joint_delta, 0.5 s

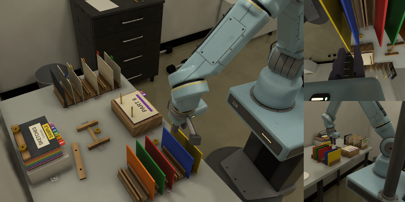R joints -25 33 -17 112 -11 47 78, 512 68 929, -4 -15 -99, 99 14 -6, 19. Torso joints 519. Base. Camera 806 508 1507, -32 -67 -67, -92 39 5

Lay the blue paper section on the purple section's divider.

R434555466535492367601500 B500500500
